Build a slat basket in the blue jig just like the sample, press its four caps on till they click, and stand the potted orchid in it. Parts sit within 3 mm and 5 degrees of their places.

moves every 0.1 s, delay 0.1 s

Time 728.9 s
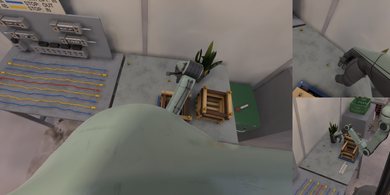C564 R545678373500600499513501599030t519531649i531581650m508581650r486549580e510660274

R494519542
R495524531
R497528521
R499531512
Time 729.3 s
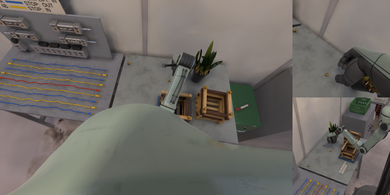C564 R542686389500600499513501599030t519531649i531581650m508581650r486549580e511657284

R499532506
R500533502
R501533500
R501527499
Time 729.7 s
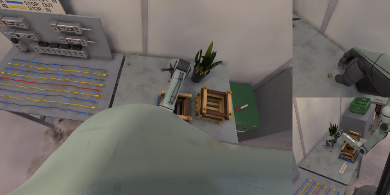C564 R542698392500600499513501599030t519531649i531581650m508581650r486549580e510657284

R500519498
R500510498
hold
hold
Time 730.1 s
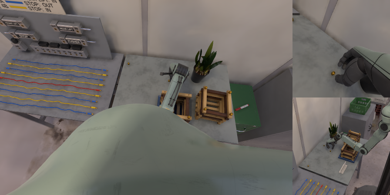C564 R542707392500600500513500599030t519531649i531581650m508581650r486549580e510658282

hold
hold
R497510500t500504500i500497500m500497500
R494519499t500505500i500496500m500496500
R495522499t500505500i500496500m500496500
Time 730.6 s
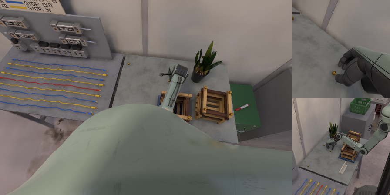C564 R541710392500600500513500599027t519533649i531579650m508579650r486549580e510658282

R498519500t500504500i500496500m500495500
R499511499t500504500i500496500m500496500
R500503499t500504500i500496500m500495500
R500500500t500504500i500496500m500495500
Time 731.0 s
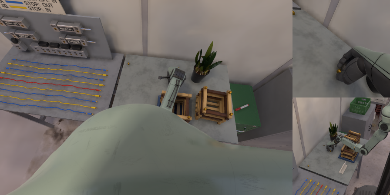C564 R540716391500600500513500599016t520538649i531574650m508574650r486549580e509658281

Rt500504500i500496500m500495500
Rt500504500i500496500m500495500
Rt500504500i500495500m500495500
Rt500499500i500500499m500495500
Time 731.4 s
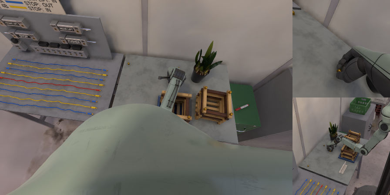C564 R540717392500600500513500599008t520542649i531570650m508568650r486549580e509658281

Rt500503499i500499499m500499499
Rt500508498i499497499m500499499r500500498
Rt501511497m500499498r500500496
Rt501509497i499496499
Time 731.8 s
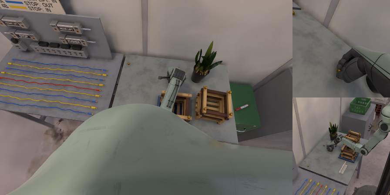C564 R540717392500600500513500599006t520543649i531570650m508567650r486549579e509658281

Ri499495498m499496498r500500496
R500498500i499494498r500500497
R499487499r500500497
R498474495500502500500t501508498m500497499r500501497
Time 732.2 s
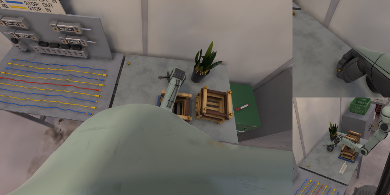C564 R540716391500600500513500599004t520544648i531570650m508566649r486549574e509658281

R495467485500508500500t501509498i499494498r500501497
R491465475500513500500t501510497i499493498m500497499r500501497
R488465469499516500500t501511497r500501497
R487465467499517500500r500501497
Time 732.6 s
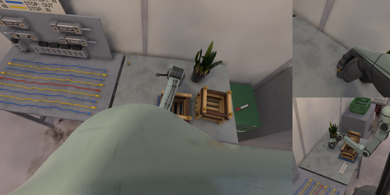C564 R537701384500600501527499596003t519545648i531570650m508565649r486550570e506661275

R487465467499517501500i498492498r500501498
R488466466499518501500
R488466466499518500500
R487465466498518500500
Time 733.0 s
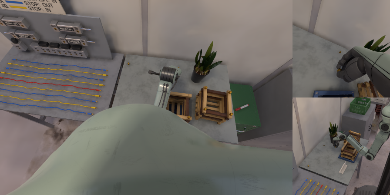C564 R532686369500600501552499585003t519545648i531570651m508565649r486551568e500663265

R487465466498518500500
R488467467499517500500
R489478470499516501500
R491491474498514501500
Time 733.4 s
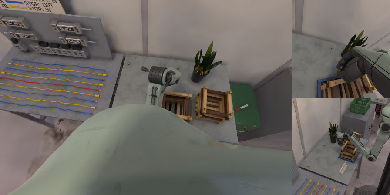C564 R527671354501600502572498569003t519545648i531570651m508565649r486551568e497664260

R494504484498508500500
R497511494498503500500
R499509499
hold
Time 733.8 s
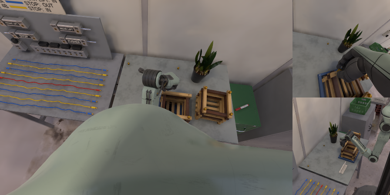C564 R525673348500600500579500561003t519545648i531570651m508565649r486551568e496665256

Rt503509497i498491497r500501499
R500500500
hold
hold
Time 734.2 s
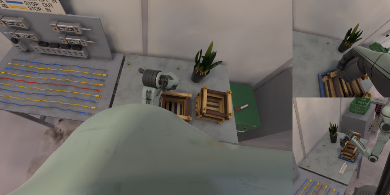C564 R525673348500600500579500561003t519545648i531569651m508565649r486552567e496665256

hold
R500505499
R500509498
R500509498
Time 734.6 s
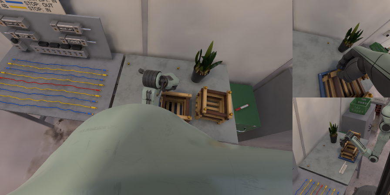C564 R525674348500600499579500561003t519545648i531569651m508565649r486552567e496665255

R500507499
R500506500
R500506500
hold
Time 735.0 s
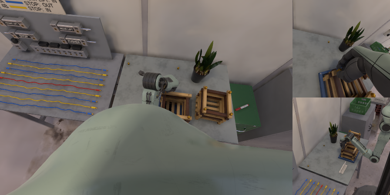C564 R525677347500600500579500561003t519545648i531569651m508565649r486552567e496665253

Rt502508498m500499500
Rt502506498i498493497m501500500
hold
Rt502508498
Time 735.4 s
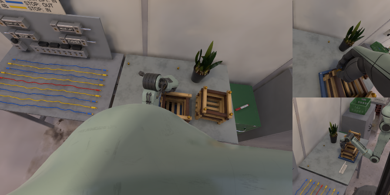C564 R525678347500600500579500561004t519544648i531569650m508565649r486552567e496665252

R500501500t502511497i498491497m500498499
Rt502512497
R500501499m499497499
R500501499t503512496i498490496
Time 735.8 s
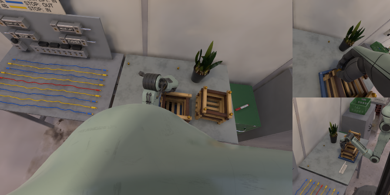C564 R525678347500600499579500561003t520545648i531570650m508565649r486552567e496665252

R500503500i498489496
R500505499t503513496
R500506499t503515495i498489496m500496498
R499507499t503517494i497488496
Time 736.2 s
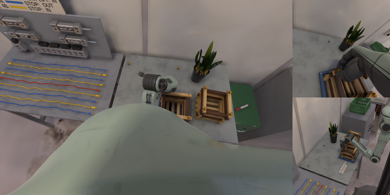C564 R525679347500600500579500561002t519545648i531569650m507565649r486552567e496665252

R500508499t503516494m500496498
R500508499
hold
hold
